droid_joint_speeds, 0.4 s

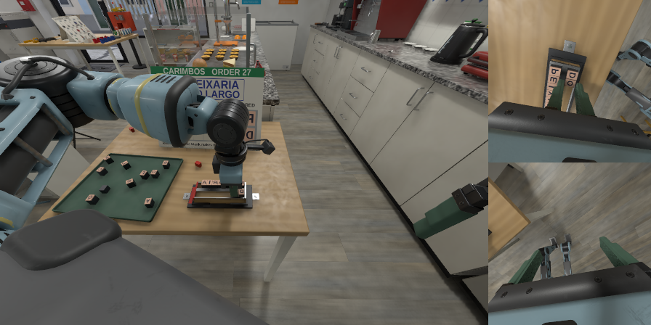R joints 138 52 -80 123 -68 104 -106, 400 -220 214, 0 0 -100, 0 -100 0, 110. L joints -45 138 76 119 95 -80 9, 445 167 68, 1 0 -100, -92 -40 -1, 22. Torso joints 338. Base. Camera 210 33 441, 64 29 -71, 41 -91 0

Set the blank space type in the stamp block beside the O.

[0.00, 0.00, 0.00, 0.00, 0.00, 0.00, 0.01, 0.00, 0.02, -0.29, 0.04, 0.17, -0.01, -0.09, -0.11, 0.80, 0.000, 0.000, 0.000, 0.000]
